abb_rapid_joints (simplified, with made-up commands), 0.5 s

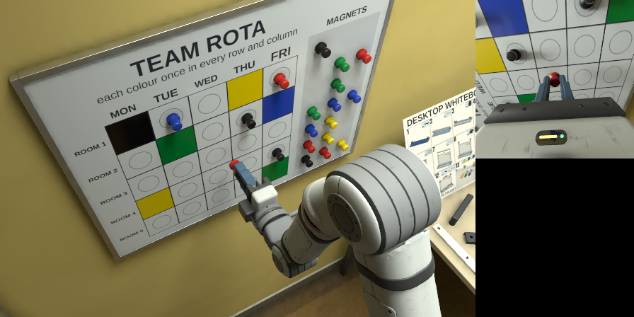R joints -21 25 141 2 -76 -90, 577 193 1140, 94 33 0, -1 1 -100, 19. Torso joints 576. Camera 19 246 1880, 63 -5 -78, -13 -99 -4
MoveAbsJ [-21.2,25.5,141.0,1.9,-76.3,-89.7], v10, fine, tool0;
g_MoveTo 19.4;
Set_torso [576.3];

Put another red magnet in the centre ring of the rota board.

MoveAbsJ [-25.3,26.5,135.4,6.1,-71.9,-91.4], v100, fine, tool0;
g_MoveTo 18.2;
